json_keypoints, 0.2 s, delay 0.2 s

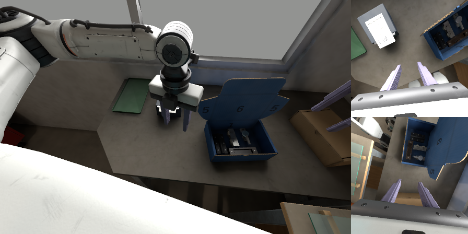R 488 -328 968, 3 11 -99, 94 35 6, 59. L 384 95 901, 1 -1 -100, -11 -99 1, 57. Base. Head 17 53. Camera 141 22 1272, 58 18 -80, 30 -96 0
{"right": {"points": [484.8, -340.7, 1087.4, 451.0, -341.5, 965.6, 525.1, -314.0, 970.6]}, "left": {"points": [382.3, 95.5, 1020.9, 379.6, 56.1, 901.2, 388.4, 132.9, 900.7]}, "base": [0.0, 0.0, 0.000], "head": [0.300, 0.921]}

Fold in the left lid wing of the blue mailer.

{"right": {"points": [564.0, -333.1, 1050.1, 527.9, -322.9, 930.3, 597.9, -298.5, 934.2]}, "left": {"points": [414.9, 93.3, 1030.1, 399.3, 52.8, 911.2, 452.4, 113.0, 910.8]}}
